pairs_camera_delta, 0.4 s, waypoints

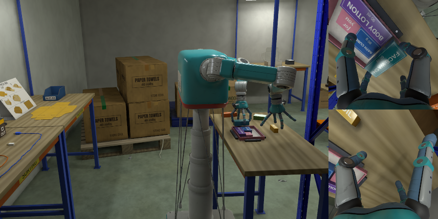R 657 85 1735, 17 95 25, -2 26 -97, 94, tips 0 -54 123, 93 0 111, 0 54 123, -96 0 108. L 490 68 1918, 4 99 13, -100 5 -2, 89, tips 0 52 123, 75 0 122, 0 -50 123, -75 0 122. Base. Camera 660, -3 -96 -27

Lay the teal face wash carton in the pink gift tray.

R: position x=+13 y=-14 z=+53 grip=+1 thumb thumb_x=+0 thumb_y=+0 thumb_z=+0 index index_x=+3 index_y=+0 index_z=-3 middle middle_x=+0 middle_y=+0 middle_z=+0 ring ring_x=+0 ring_y=+0 ring_z=+0 | L: position x=-1 y=+11 z=+0 rotation rx=-1.0 ry=+0.6 rz=-0.3 grip=-15 thumb thumb_x=+0 thumb_y=-11 thumb_z=+0 index index_x=+0 index_y=+0 index_z=+0 middle middle_x=+0 middle_y=+14 middle_z=-1 ring ring_x=+0 ring_y=+0 ring_z=+0 | base forward=+0 left=+0 turn_left=+0.0
